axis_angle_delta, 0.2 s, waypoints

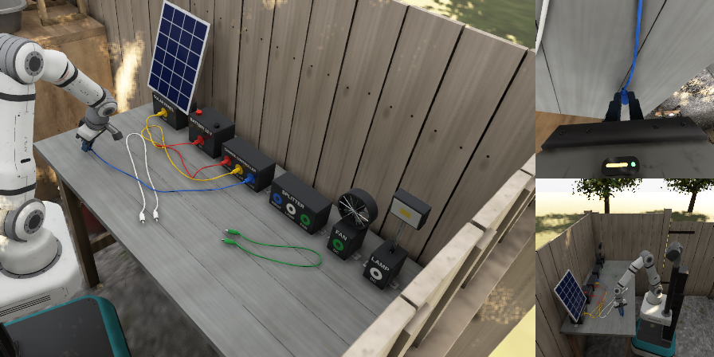R 300 347 37, -28 32 -90, -75 -67 0, 13. Base. Camera 166 -963 986, 43 63 -65, 87 -49 11

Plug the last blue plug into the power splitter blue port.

position: 2.9 -4.1 2.8; rotation: -0.01 -0.12 -0.99 4.0; gripper: 0.0
